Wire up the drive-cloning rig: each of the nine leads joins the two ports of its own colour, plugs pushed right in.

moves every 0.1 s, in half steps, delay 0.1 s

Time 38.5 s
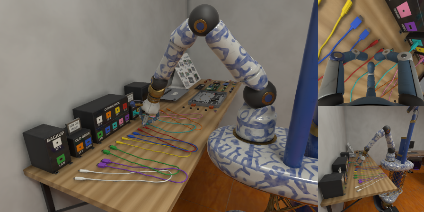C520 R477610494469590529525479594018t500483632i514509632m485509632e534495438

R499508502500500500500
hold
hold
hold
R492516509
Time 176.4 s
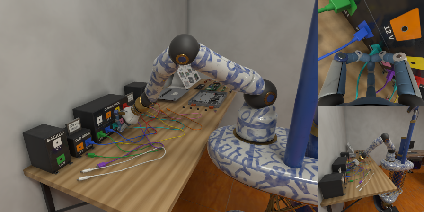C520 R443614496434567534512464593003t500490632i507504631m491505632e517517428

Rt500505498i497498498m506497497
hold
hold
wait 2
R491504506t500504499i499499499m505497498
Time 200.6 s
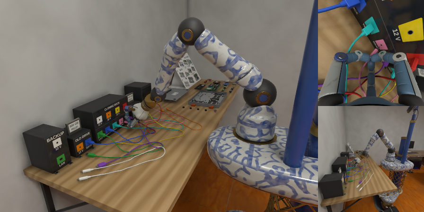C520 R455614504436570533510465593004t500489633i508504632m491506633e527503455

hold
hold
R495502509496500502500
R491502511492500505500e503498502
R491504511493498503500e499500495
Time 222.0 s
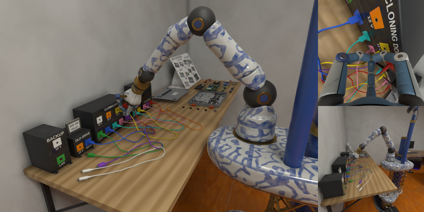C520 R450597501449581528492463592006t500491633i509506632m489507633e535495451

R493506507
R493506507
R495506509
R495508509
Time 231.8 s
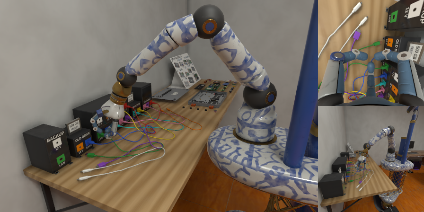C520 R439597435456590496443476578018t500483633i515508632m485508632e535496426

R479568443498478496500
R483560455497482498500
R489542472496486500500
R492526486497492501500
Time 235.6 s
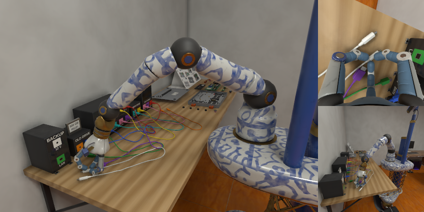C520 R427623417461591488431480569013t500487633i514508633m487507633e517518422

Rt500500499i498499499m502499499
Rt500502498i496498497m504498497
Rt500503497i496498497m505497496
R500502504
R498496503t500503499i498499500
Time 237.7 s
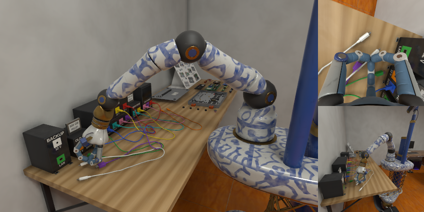C520 R427613418461591488431480569004t500490633i508504631m491506633e521513421

R502488508501506505500t500502499m501497499
R503472514503512514500i501500501
R507458516503516518500
R508450521503518523500
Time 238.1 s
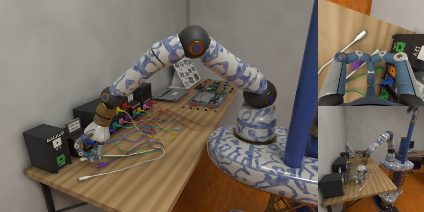C520 R428608419454589492436474573004t500490633i508504630m490505633e523510420

R509448527503520525500
R510450530502522524500
R512456538500524523500
R516462547501524522500
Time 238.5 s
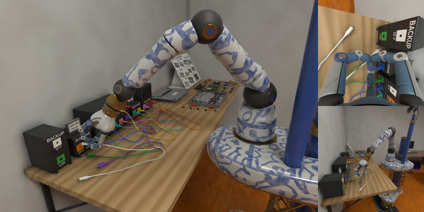C520 R430596425438579501455463581004t500490633i508504631m490505633e532500421

R520472564501526514500
R523482577499530509500
R525490586500532504500i499500500m501498499
R527498587499530502500
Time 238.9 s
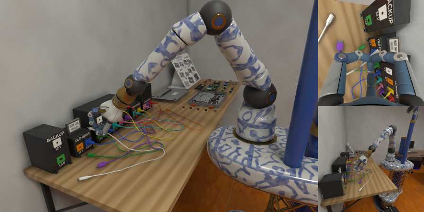C520 R434589439432572515477459588004t500490633i508504631m490505633e539494422

R527502587499530502500
R525508590499528502500
R523522585496524502500
R518536579496520502500
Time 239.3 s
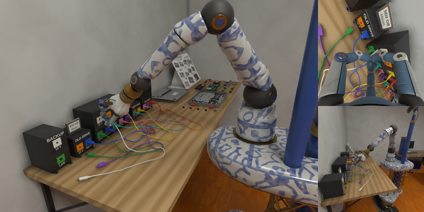C520 R440588458435571528497460592004t500490633i508504631m490505633e540493421

R496538563497512501500t500501499m501499499
R476534544500506500500
R474526527
R482516515i501500500
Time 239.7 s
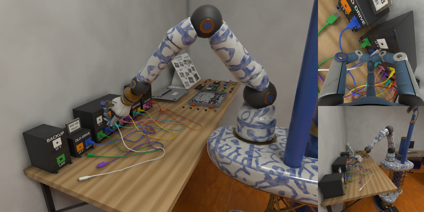C520 R438595470437571533505461592004t500490633i508504631m490505633e534496429

R490510508
hold
Rt500502498m502499498
hold
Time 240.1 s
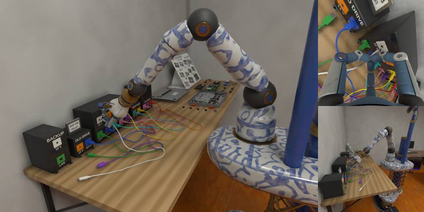C520 R436596470437570533505461592005t500490633i508504631m490505633e532498430

Rt500502499i499500500m503498499
hold
Rt500503499i498499499m503497498
hold
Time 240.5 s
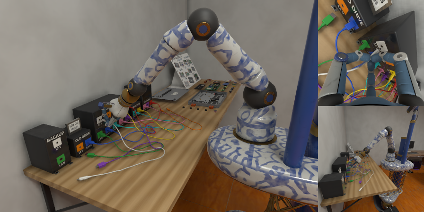C520 R436596470437570533505461592004t500490633i508504631m491506633e532498430

Rt500502499m502498498
Ri500500501
Ri501501501
Rt500501499m501498498
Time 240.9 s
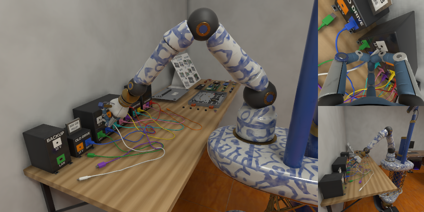C520 R436596470437570533505461592003t500490633i507504630m491506633e532498430

R502506504i502501501m501498499
hold
hold
Ri501501501m501499499
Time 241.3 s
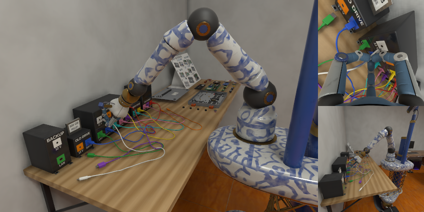C520 R436596470437570533505461592005t500490633i509505631m490506633e532498430

R496508507497500501500
R490510508495498501500
R490510508
R492508509
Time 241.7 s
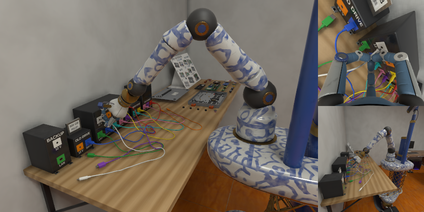C520 R435596471436571531505463593005t500490633i509505632m490506633e531498433

R495508509m502498499
R496508510
R496508510
R496510510
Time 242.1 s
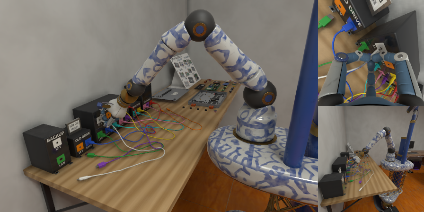C520 R434597472436571531505463593005t500490633i509505632m491506633e530499435

R496508510m501498498
R498502508
R498498503t500501499m501499499
R498496503t500502499i499499500m502498499
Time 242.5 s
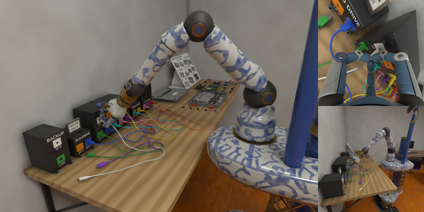C520 R433597473436571531504463593006t500489633i509506632m490505633e530499435

R497498505i498499499m503498498
hold
Rt500503498
hold
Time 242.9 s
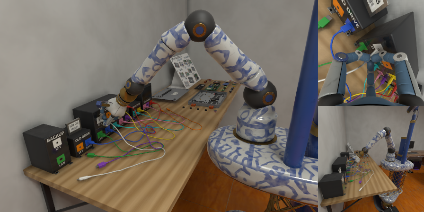C520 R433596472436571531504464593005t500489633i508505631m490505633e530499434

hold
Rm503499498
Ri501500500
hold
Rt500502499
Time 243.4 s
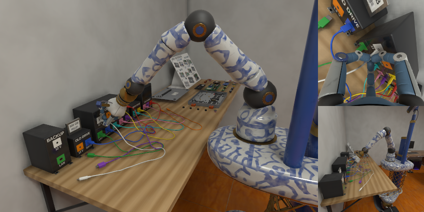C520 R433596472436571531504464593005t500490633i508505631m490505633e530499434

Ri499500500m504498498
R496504507501502503500t500505497i496498497m507496496
R492504509501502505500t500509495i491495494m512494492
R490504513500502507500t500510493i490494492m514493490
R489504514500504507500t500511493m515492489
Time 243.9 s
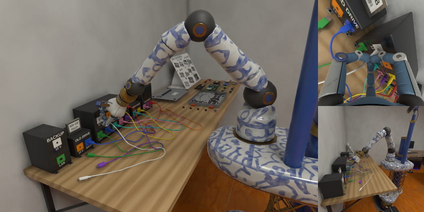C520 R432596472435569532506463593002t500490633i505503629m490505633e530499435

R487504513500504507500t500509494i495497496m512493491
R484506511501502505500t500508495i496497497m511493492
R484506514t500509494i495497496m512492491
R483506516501500503500
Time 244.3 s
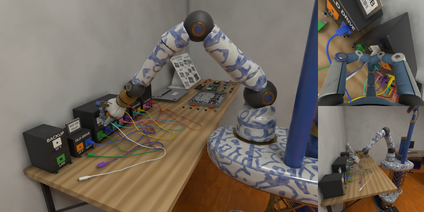C520 R431596473433567533510463593001t500490632i504503629m491506632e530499437

R481506516t500510494i494496495m513492490
Rt500509495i496497496m512493492
Rt500506497i499499499m508495495
Rt500504499i502501502m506496498
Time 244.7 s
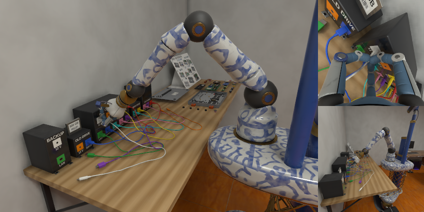C520 R431596473433566533510463593002t500489632i504502628m490506631e529500438

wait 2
R491506511t500504499i502501501m506498498
R499508506t500500499i505503502m502500499
R500508507t500495500i509505503m497503500
R500506507t500494500i509505503m495504501
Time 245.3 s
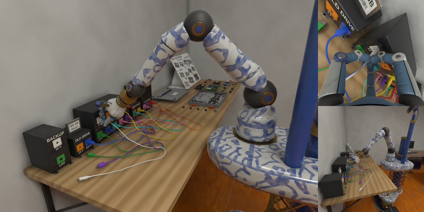C520 R431595473432566533510463592004t500489632i506504630m490505632e530499438

R502502504498500499500t500494501m494504501
R506498501498500496500m497502501
R512490500496500491500t500499500
R516482496494500487500
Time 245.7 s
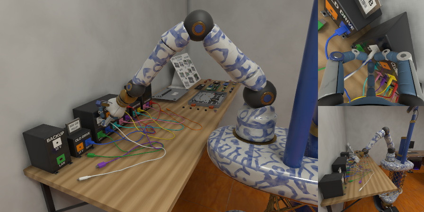C520 R431595474433567533510464593018t500482633i514508633m485509632e530498438

R520478491493500489500
R521480492494502491500
R526486492497502493500
R529488487i499500500
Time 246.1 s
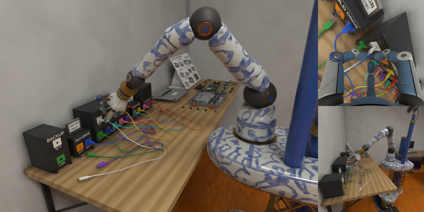C520 R436590471439573530507467594019t500482632i515509633m485509633e533497426

R529478480499498497500t500501500i499500500e532492440
R522474469499496495500i500499500e531500430
R501496452497494489500i501500500e510518429
R481526444495492485500
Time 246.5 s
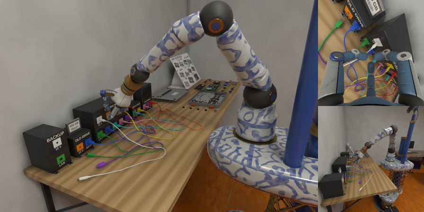C520 R442584465440575528505468595018t500483632i514508633m485509633e540494418

R470554437494490482500
R472568438494488482500
R474576442493488484500
R477580449494488487500
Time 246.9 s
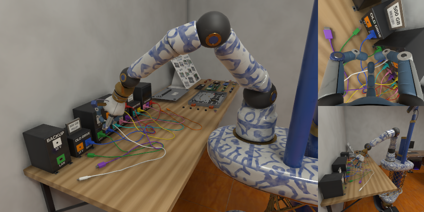C520 R437593451448583522494471596018t500483632i515508633m485509633e534503410

R483574459495490490500
R489564472495492492500i499500500
R492546486496494495500
R494528494497496498500
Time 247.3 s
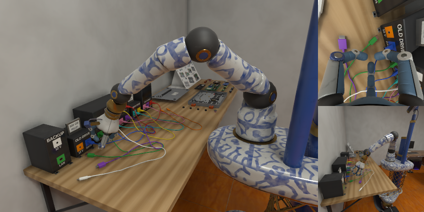C520 R433609441454588515485475596018t500483632i515509633m485509633e526512409

hold
R499504502
hold
hold
hold
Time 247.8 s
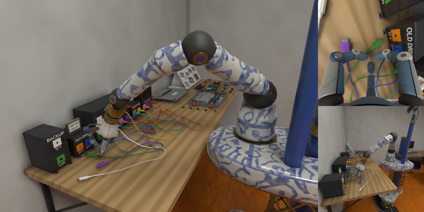C520 R433612440455588513483477596018t500483632i514508633m485509633e525513410

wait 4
R490512505500498500500
R479524511501496498500
R473532514499494497500
R473534514498492499500
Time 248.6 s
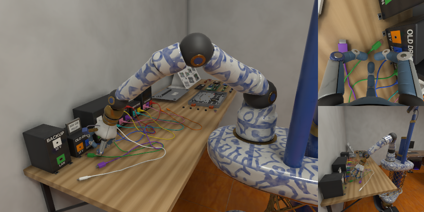C520 R430614440455588513481476595018t500483632i514508633m485509633e523516411

R478528513500492500500
R485518509
R492510505
hold
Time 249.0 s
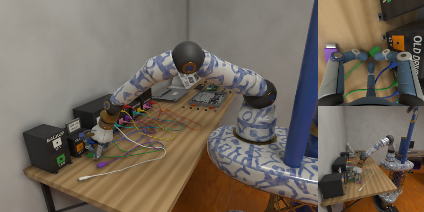C520 R426620442456589511477477594018t500483632i514508633m485509633e518521414

R501504503
hold
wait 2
R495508504501498503500
R492514505500498504500
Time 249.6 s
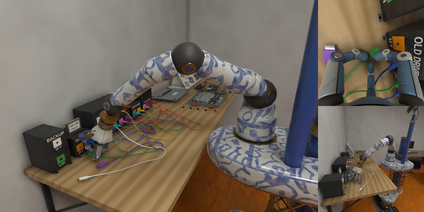C520 R426620442455589511477477594018t500483632i514508633m485509633e518521415

R495516504500498504500
R498516503
hold
hold
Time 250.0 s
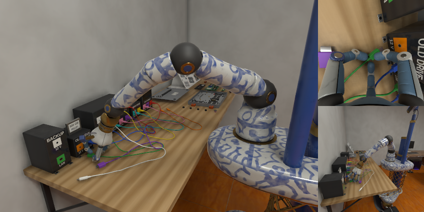C520 R424622443452587511476476594018t500483632i514508632m485509633e517522416

hold
Rt500505500i496497500m504497500
hold
Rm505497500
R502508501t500503500i495497500m504498500
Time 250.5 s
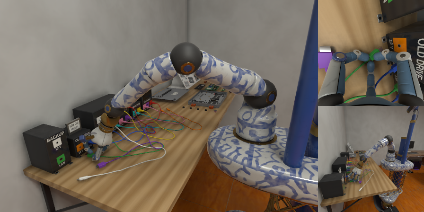C520 R424622443452587511476476594012t500487633i513508633m488507633e517521416

Rt500502499i497498498m503499498
Rt500504498i494497497m505497496
R501508503t500505497i494497497m506497496
R501502503
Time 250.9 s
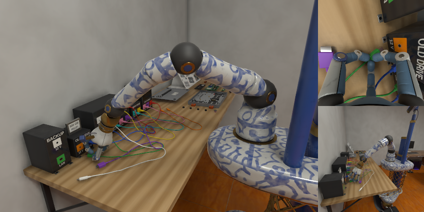C520 R424622442452587511476476594008t500488633i510506631m490506633e517521416

R499494502e507506474
R498488503t500503498
R500480504i500500501m503497498
R500472504t500502499
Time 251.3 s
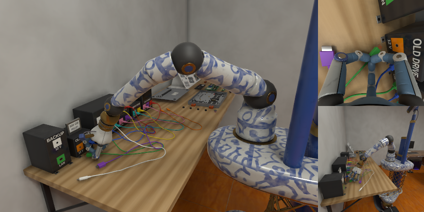C520 R424620442452587511476476594003t500490632i506504629m492507632e518521415

R501472503
R501476503
R501484503
hold
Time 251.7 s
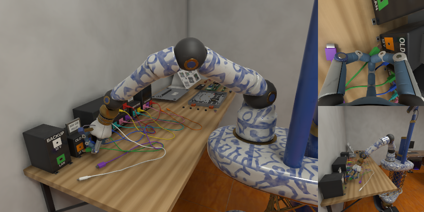C520 R425613442452587510476476594003t500490632i507504630m492507632e520518415

Rm502497498
Ri501500501
hold
hold
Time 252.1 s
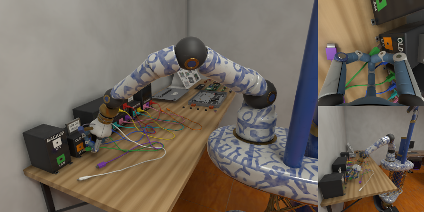C520 R425613442452587510476476594003t500490632i507504630m492507632e520518414

R504490490500494507500
R506478478500486516500
R510472469498480522500
R511472467499478525500
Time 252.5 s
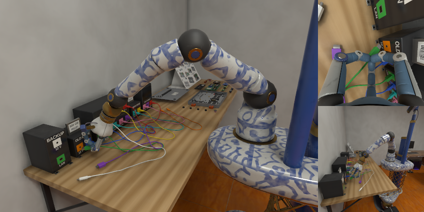C520 R425609439445583507472474592003t500490632i507504630m492507632e523512417

R510476469501482522500
R507476469501484517500
R501474463500482516500e509486597
R491466453497480520500e506496567
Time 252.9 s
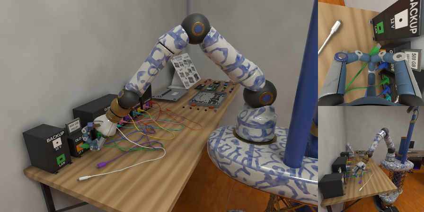C520 R427603431432574500464467587003t500490632i507504630m492507632e528501439

R482460437496478521500
R477462430496478518500
R476464432494480517500t500502499i499501500m501497499
R475466433495480520500
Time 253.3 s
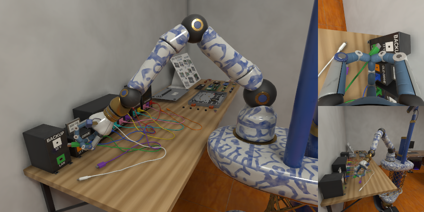C520 R423593416423563488456463582003t500490632i507504630m492507632e528501451

R476468439496482518500
R482488456496498510500
R489512477498516499500m501498498
R493530496500526493500t500501499i501500501m501498499
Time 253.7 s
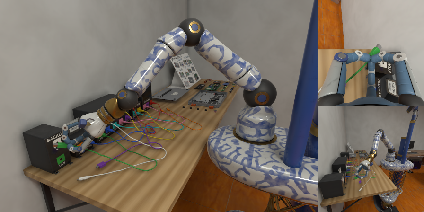C520 R418588404419555482456460580003t500490633i507505630m492506633e526504452

R497536512501532491500i502500501
R502540520501534491500
R502540520501534494500
R502542520500536496500i500501500
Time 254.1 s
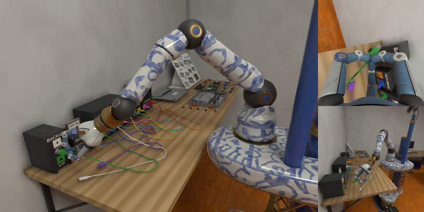C520 R418596407420560501473462589004t500489632i508504631m492506633e524505438

R500540519500536496500t500502499i499500500m502498499
R500538519500536496500e476538467
R499536521500536496500m502498498
R495534523498534496500
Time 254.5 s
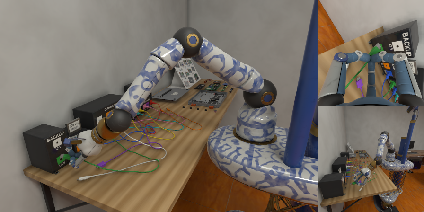C520 R418604411426563523497463593003t500490633i507504631m492506633e520511431

R491534523498532496500
R479534527499526497500t500501499i501501500m501498499
R467532527501518498500m500498499
R470524522i501501501
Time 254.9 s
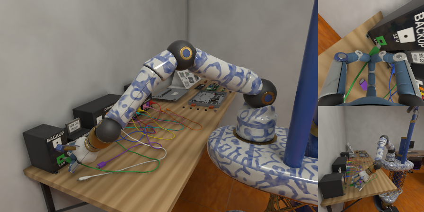C520 R415611416434565537516463592003t500490633i507505631m492506633e515520428

R479514515i501500501
R489506510499500502500t500502499i500499500m502498498
Ri499499500
R499502502
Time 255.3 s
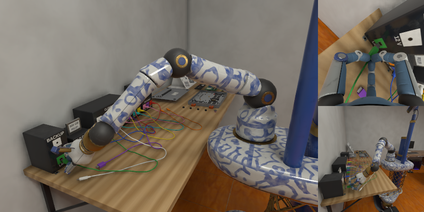C520 R411614419435565539518463591004t500489633i508505631m492506633e512526429

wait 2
Rm501498499
Ri501500500
Rt500501499i501501500
R500502504500502500500i501501501m500498500
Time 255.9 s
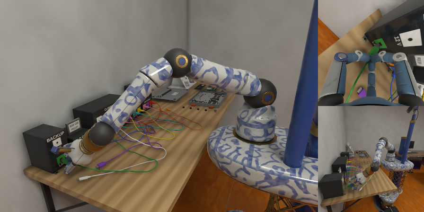C520 R411613418435565539518463591003t500490633i507504631m492507633e512526428

R496502507500506500500i501501501
R492504509499510502500m501498499
R492504509499508502500t500502499
R494506510
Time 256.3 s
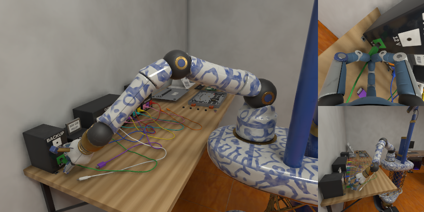C520 R410613419436565542522463590004t500489633i508505632m492506633e511528428

R495506509
R495506509
R496506510
R496508510
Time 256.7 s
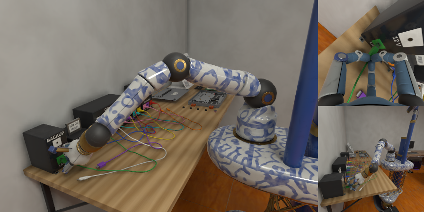C520 R409614421437565543523464590004t500490633i508505632m492507633e510530428

R497504505t500501499
R493500503
R493496503
R493498503t500502499i500500501m502497498
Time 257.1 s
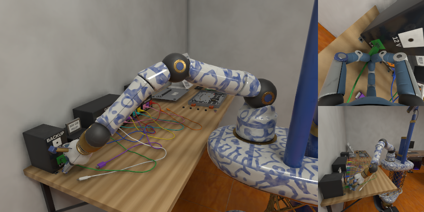C520 R409615421437565542523464590004t500490632i508505631m492506633e510530428

R495500501t500503499i499499500m503497498
R496502502i498499499m504496497
hold
Rm503497498
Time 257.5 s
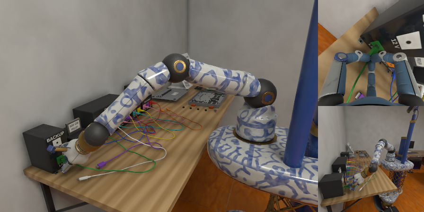C520 R408614421437565542523464590003t500490632i507504631m492507633e510531428

Rt500502499i501500500m502497498
hold
Ri501501501m501497499
Rt500501500i501501501m501498499
hold
R496502507501494498500
R492504509501488498500
R489504510501486498500
